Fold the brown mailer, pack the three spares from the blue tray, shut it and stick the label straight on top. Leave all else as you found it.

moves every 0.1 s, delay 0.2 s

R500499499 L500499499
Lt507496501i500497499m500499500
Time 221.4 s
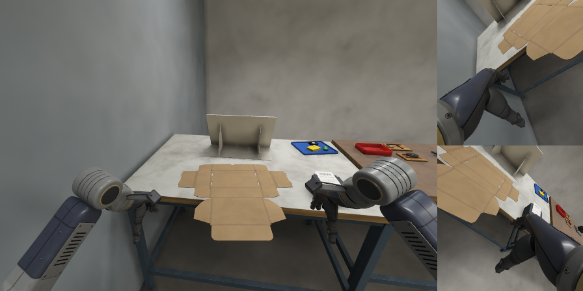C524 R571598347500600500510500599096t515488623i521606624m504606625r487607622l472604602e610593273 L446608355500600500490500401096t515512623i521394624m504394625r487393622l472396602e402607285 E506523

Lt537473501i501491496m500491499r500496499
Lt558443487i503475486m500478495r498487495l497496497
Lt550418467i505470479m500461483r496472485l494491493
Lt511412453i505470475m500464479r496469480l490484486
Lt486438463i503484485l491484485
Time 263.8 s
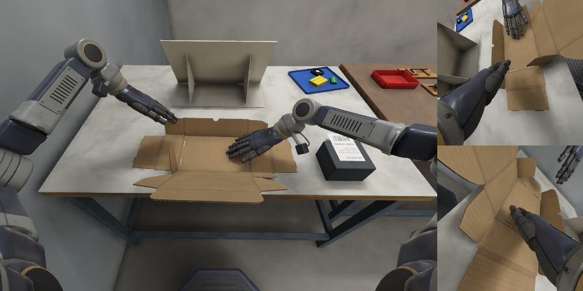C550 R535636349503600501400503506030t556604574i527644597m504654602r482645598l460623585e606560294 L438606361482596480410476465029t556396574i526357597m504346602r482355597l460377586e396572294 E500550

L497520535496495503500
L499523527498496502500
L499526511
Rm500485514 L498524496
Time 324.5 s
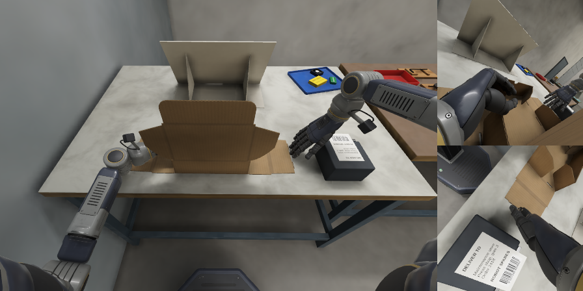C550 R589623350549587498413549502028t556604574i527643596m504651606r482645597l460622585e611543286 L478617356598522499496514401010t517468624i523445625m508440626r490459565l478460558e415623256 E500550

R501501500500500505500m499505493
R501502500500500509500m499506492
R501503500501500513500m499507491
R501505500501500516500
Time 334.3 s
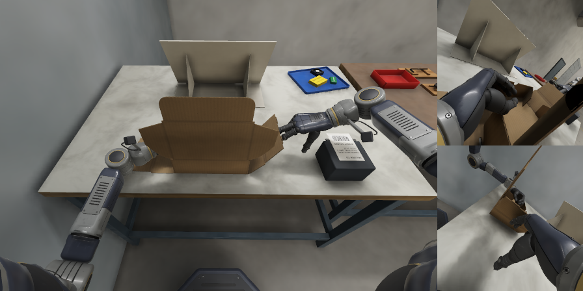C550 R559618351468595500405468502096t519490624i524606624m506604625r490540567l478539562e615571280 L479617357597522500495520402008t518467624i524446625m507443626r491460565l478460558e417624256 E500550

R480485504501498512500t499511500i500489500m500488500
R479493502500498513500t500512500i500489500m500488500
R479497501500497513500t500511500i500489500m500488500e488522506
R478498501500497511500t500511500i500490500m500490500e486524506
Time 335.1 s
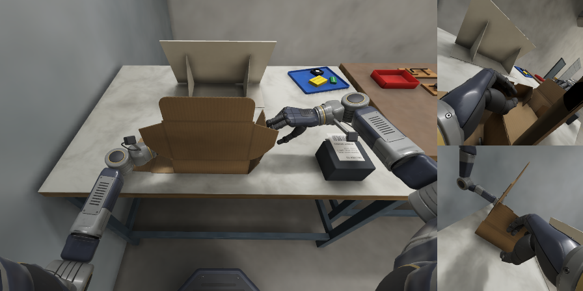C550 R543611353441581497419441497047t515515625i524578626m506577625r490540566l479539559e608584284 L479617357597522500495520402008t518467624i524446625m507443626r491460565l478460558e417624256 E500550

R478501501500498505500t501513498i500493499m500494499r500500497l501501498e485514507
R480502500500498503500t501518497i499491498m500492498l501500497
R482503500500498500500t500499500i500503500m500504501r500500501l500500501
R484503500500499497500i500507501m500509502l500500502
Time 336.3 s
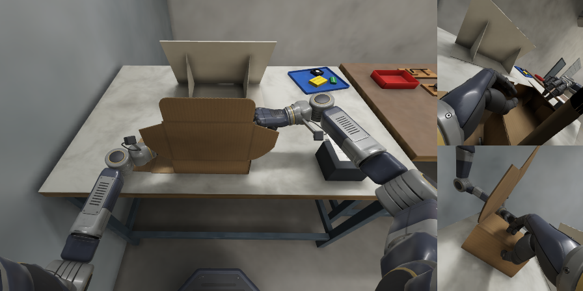C550 R523613354441581494420441492047t515517625i524577626m506581626r490540566l479539560e599589291 L479617357597522500496520402008t518467624i524446625m507443626r491460565l478460558e417624256 E500550

R495504502501501491500m500497500
R496505503501502490500m500497500e502486507
R497504503501501493500m500496500
Rm500496499
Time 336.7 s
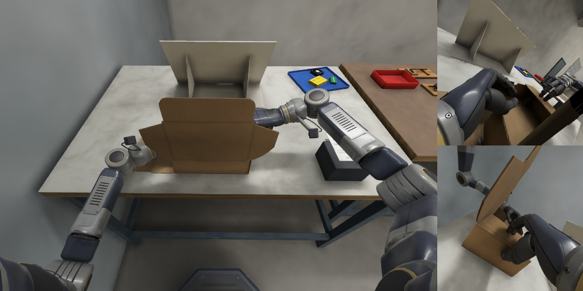C550 R521615354452587495413451492046t515517625i524577626m506581627r490540566l479539560e599585293 L479617357597522500495520402008t518467624i524446625m507443626r491460565l478460558e417624256 E500550

Rm500495499
Rm500494499
Rt500502500i499498500m499497499 L499500500500500500500
Rt500507499i499496499m499495499r500500499l500500499
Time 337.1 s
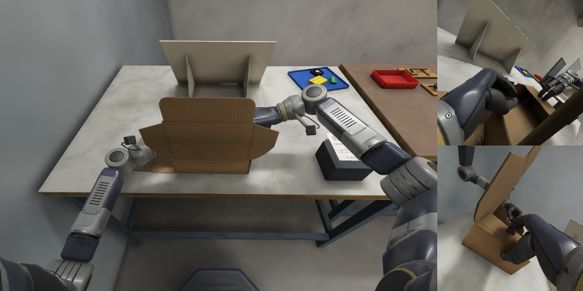C550 R521615355454589496411454492047t515516625i524577626m507580626r490540566l479539560e599583294 L479617357597522500495520402007t518467624i524446625m507443626r491460565l478460558e417624256 E500550

Rt500508499r500500497l501500497
Ri499495499
Rr500500497 L500500500500500500500
Rr500500497l500500498
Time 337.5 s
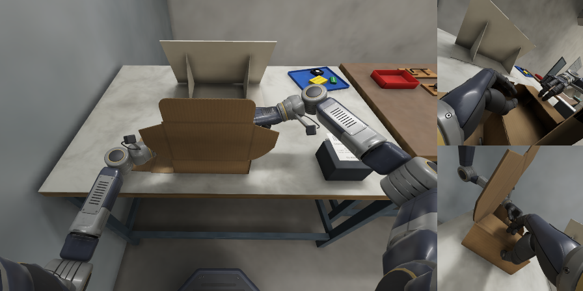C550 R521615355454589496411454492046t515517625i524577625m507580626r490540564l479539558e599583294 L479616357597523500495520402009t516468624i524446625m506443625r491460564l478460558e416624256 E500550

Rl500500498
Rr500500497l500500498
L500500500500500500500
Rr500501498l500501498
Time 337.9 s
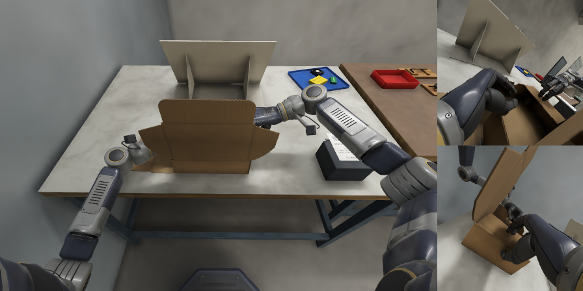C550 R521615355455589496411454492046t516517624i524577625m507580625r490540561l479539555e600583294 L479616357597524500495520402009t516469624i524446625m506443625r491460564l478460558e416624256 E500550

hold
hold
Rr500501499l500501499
R500503499500500501500 Li500499500m500501500
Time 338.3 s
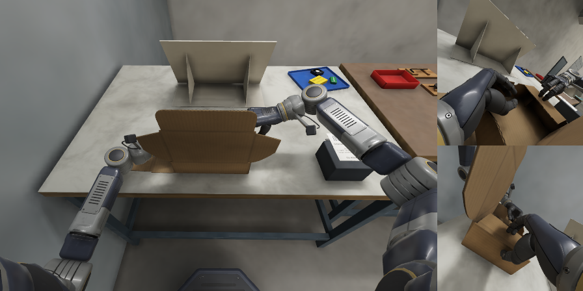C550 R521615355455589496411454492045t516518624i524577625m506580625r490541559l478540553e600583294 L479616358597525500495520402009t516469624i524446625m506444625r491460564l478460558e416624256 E500550

R501501498499499505500 Lt499501500i500495500m500497500l500501501
R502500497499499506500 L500501499501500499500t499502501i500491500m500493500r499500502
R501499497500499504500 L500504498502500497500i500491500m500492500
R500499497i500498500 L501504498503500496500m500494500
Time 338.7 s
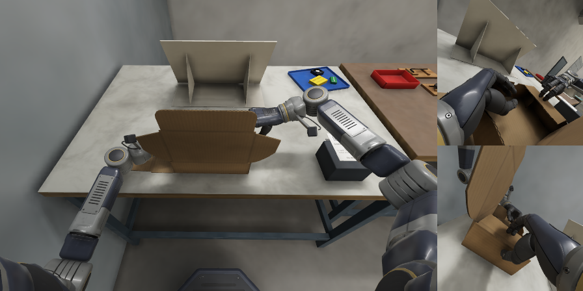C550 R521615354450587495414450492042t515519624i523574625m506578625r490542558l478541552e599585293 L479616357597524500495521402012t515469624i524443625m506442625r491460565l478461559e416624256 E500550

Rt501503500r500500501l501500501 L501503499503501498500m500496500
Rm500499500l501499502 L500501500502501499500
Rt500501500i501500500r500500502
Rr500499503l500499502 Lm499499500
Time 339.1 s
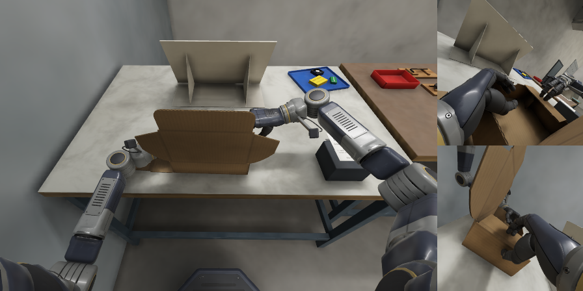C550 R521614353448585495415448492040t515520624i523574625m506577625r490542559l479541553e599586292 L479617357598521501496525403021t515471625i524436625m507434625r490460566l478461559e419625255 E500550

R499501499500500500500l500499502 Lm499500500
Rt500500499r500500503l500500503
Rm501500500r500500502 Lm499501500
R499500499r500500502 L500500500
R499498499 L500497500
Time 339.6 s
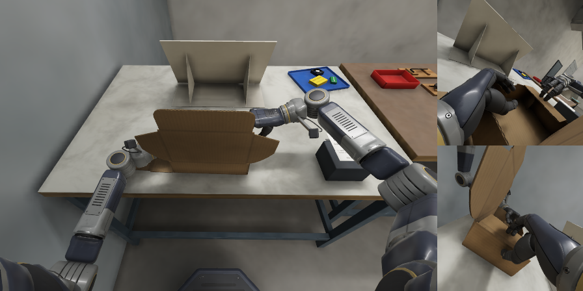C550 R521614353448585494415448492041t515519624i524574625m506577625r490541562l479539556e599586292 L479617357598521501496526403021t515471625i524436625m506434625r490460566l478461559e419625255 E500550

R500497499t500500501l500499501 L499494499m500501499r501500500
Rm499500500r500500501 L498490499
Ri499502500 L498488499m500501500
L496486499
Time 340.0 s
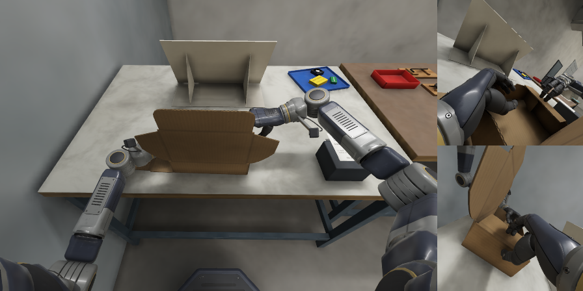C550 R521614353448585494415448492042t515518624i524574625m507577625r490541564l478539558e600586292 L479615357598521501496525403021t515471625i524436625m506435625r490460566l478461559e418625256 E500550

L494485499m500500501
L493483499r499500500
L493482500
L493482500e489493504
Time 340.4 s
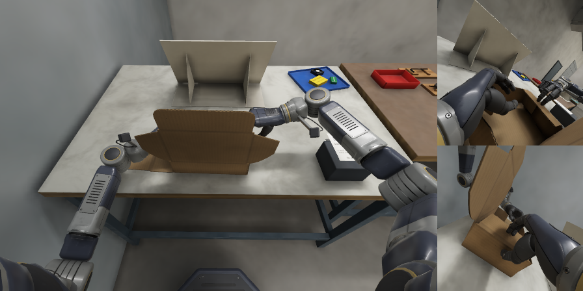C550 R521614353448585494415448491043t515518625i523575625m506577625r490541565l478539558e600586292 L477610357598521501496525403021t515471625i524436625m506435625r491460566l478461559e417624256 E500550

L494487499
L497493499
hold
hold
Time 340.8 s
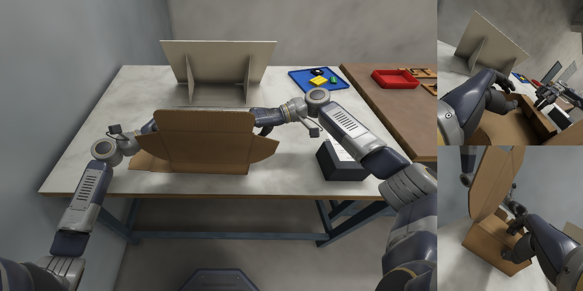C550 R521614353448585494415448492043t515519625i523576625m506577625r490541565l478539558e600586292 L474604357598521501496525403021t515471625i524436625m506435626r490460566l478461559e413621257 E500550

hold
hold
R498502501500501497500t500504499i500497500m500498500
R497505502500503493500t501515497i500491499m500493498r500500499l501501499 L500500499
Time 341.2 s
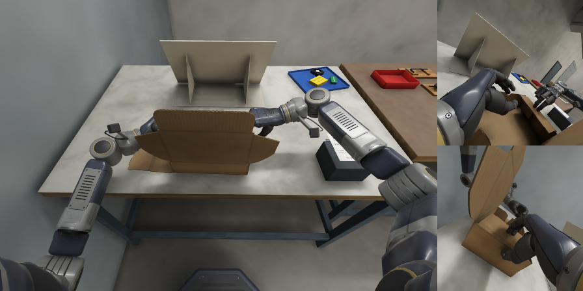C550 R521614353448585494415448492043t515519625i523576625m506578625r490541565l478539558e600586292 L474603357598521501496525403021t515471625i524436625m506435626r490460566l478461559e413621258 E500550

R497506501501503488500t502521495i499488499m500489498r500500497l501501498
R497507500501501485500t501513497i499492499m500493498e502481507
R496507500501501484500t500504499i500496499m500498500r500500497l500500498e499477512
R496507501501501483500t500499501i500498500m500501501r500500499
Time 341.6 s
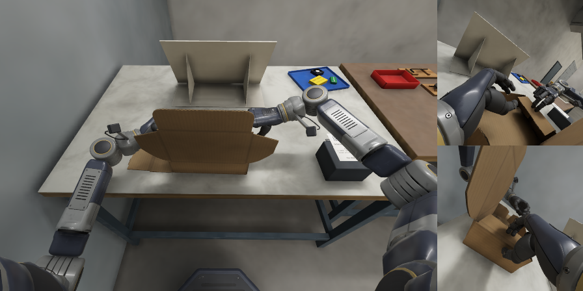C550 R521615354456590496410456494034t515525623i524573625m506574624r490541564l479540557e600584293 L474603357598520501496525403021t515471625i524436625m506435626r490460566l478461559e413621258 E500550

R497508500501500482500
R498509499502500482500i500499500m500501500r500500501l500500501
R499508499502500484500
R501507499501500487500
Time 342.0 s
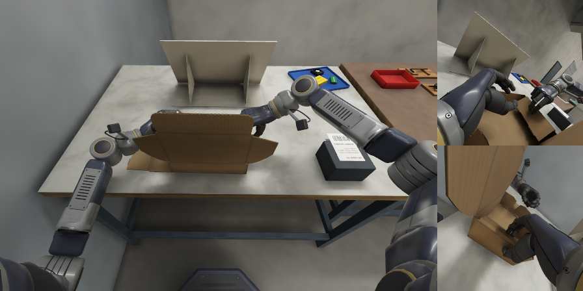C550 R520618355480598498402480494032t515526624i524572625m506573625r490541561l479540555e599573298 L474603358598520501496525403021t515471625i524436625m506435626r490460566l478461559e413621258 E500550

R505507500501501490500
R508509502501502491500
R507509501500501489500t500501499e493486507
R503507500500500488500
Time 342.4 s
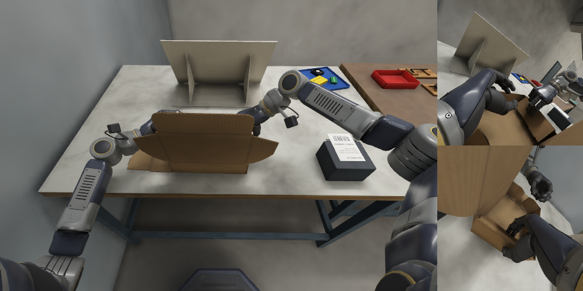C550 R521620355498600499400498495033t515525624i524573625m506574624r490541562l479540556e597567301 L474603357598520501496525403021t515471625i524436625m506435626r490460566l478461559e413621258 E500550

R501506499501500488500
R502506499501500489500
hold
R504504499500500497500
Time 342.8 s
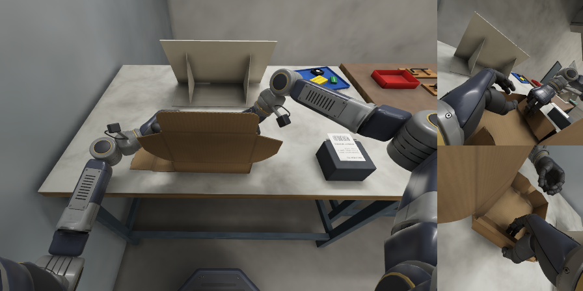C550 R523622355514599500401514496033t516525623i524573625m506574624r490541562l479540556e594561304 L474603357598520501496525403021t515471625i524436625m506435626r490460566l478461559e413621258 E500550

Ri499498500
hold
hold
R506501501500498499500
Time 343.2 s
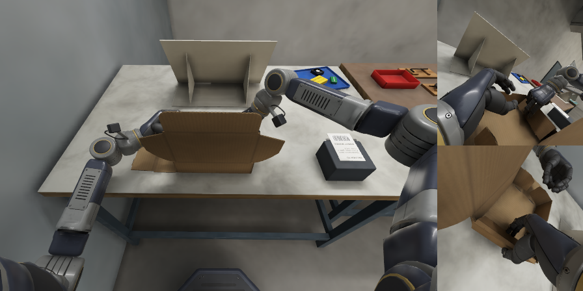C550 R523623355519598500402519496035t515524623i524573625m506574624r490541562l479540556e592560305 L474603357598520501496525403021t515471625i524436625m506435626r490460566l478461559e413621258 E500550

R510501503500498500500
R509501502500499504500i500498500
R506501500500499507500
R503500499499500509500
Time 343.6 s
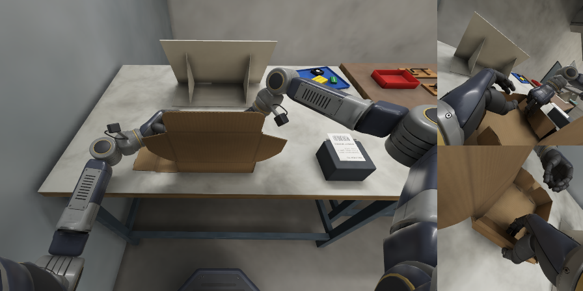C550 R525622356519598501402519494035t515524623i523573625m506574624r490541562l479540556e593560305 L474603357598520501496525403021t515471625i524436625m506435626r490460566l478461559e413621258 E500550

R503500499499500511500t500504500i500496500m500498500e508512493
R502500499499500511500t500505500i500495500
R502500499500500511500t500506499i500494499m500497500
R502500499500500512500t500508499i500493499m500496500
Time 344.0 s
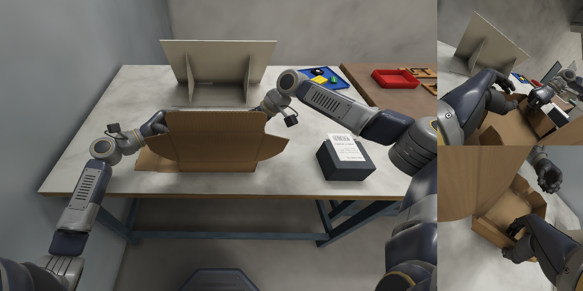C550 R526623356506600500400506494034t515524623i523574625m506574624r490541562l479540556e596565302 L474603357598520501496525403021t515471625i524436625m506435626r490460566l478461559e413621258 E500550

R503500499499500512500t500511498m500496500r500500499l500500499
R502501499499500512500t501513497i499494499m500496499
R502501499499500511500t501516497i499494499m500496499
R501502499499500508500t501517496r500500499
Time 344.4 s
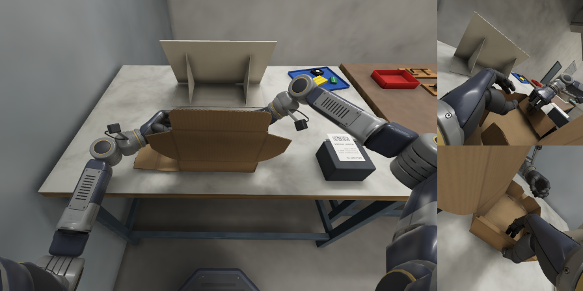C550 R526622357489599499401489494031t515524624i524570625m506570624r490541562l478540556e599572298 L474603357598520501496525403021t515471625i524436625m506435626r490460566l478461559e413621258 E500550

R500502499499500504500t501517496i500493499m500497499l501500499
R499501499499500502500t500517495i500492498m500497499
Rt500518495m500496499r500499499
Rt500519495i499492498l500501499
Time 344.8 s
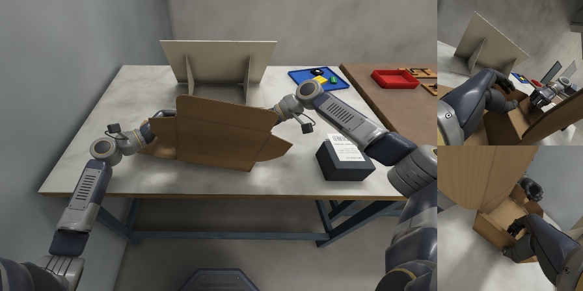C550 R526622357478598499403478494026t516527624i523568625m506567624r490542561l478540555e600577296 L474603357598520501496525403021t515471625i524436625m506435626r490460566l478461559e413621258 E500550

Rt501520494i499492498
Rt501521494i499492498r500500499
Rt501521493i499491498m499496499
Rt500521493i499490498l500500499
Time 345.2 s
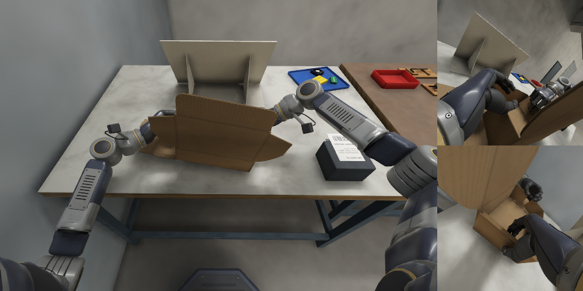C550 R526622357478597498403477494023t516528624i523567625m506565623r490542560l479541554e600577296 L474603357598521501496525403021t515471625i524436625m506435626r490460566l478461559e413621258 E500550

Rt501523492i499488497m499494498r500500499
Rt501524492i499488497m500494498
Rt501525491i499487496m500494498
Rt501526490m500494498
